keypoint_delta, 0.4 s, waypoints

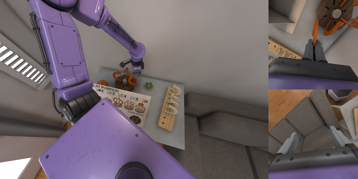R 564 240 -263, 0 100 0, -77 0 64, 94. L 14 510 408, 0 100 -1, -11 1 99, 9. Base. Head 40 60. Camera 760, 0 87 50, 100 0 0

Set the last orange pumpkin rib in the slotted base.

R500500500500500500501500500 L431519526486499486510499517 B500500499 E499500
